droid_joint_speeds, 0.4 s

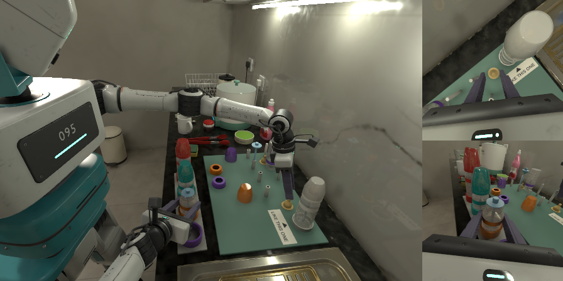R joints 87 26 -127 115 -49 -20 -53, 378 120 57, 21 91 -37, 97 -23 -1, 54. L joints 86 17 -85 37 -96 72 5, 714 207 78, 28 -8 -96, -27 -96 0, 41. Torso joints 385. Base. Camera 498 -359 589, -9 86 -51, 99 12 3

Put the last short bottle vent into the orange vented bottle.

[0.00, 0.00, 0.00, 0.00, 0.00, 0.00, 0.00, 0.66, -0.06, -0.02, -0.01, -0.03, -0.01, -0.06, -0.01, 0.68, 0.000, 0.000, 0.000, 0.000]
